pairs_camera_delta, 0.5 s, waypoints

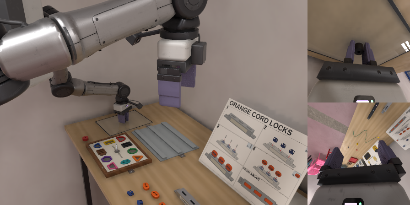R 48 -25 590, 2 91 41, 36 -39 85, 94. L -164 92 1659, 2 91 41, -52 36 -78, 22. Base. Camera 778, -2 -91 -41

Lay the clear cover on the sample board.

R: position x=+0 y=+0 z=+0 | L: position x=-1 y=-36 z=-18 rotation rx=+0.0 ry=-0.1 rz=-0.1 grip=-10 | base forward=+0 left=+0 turn_left=+0.0
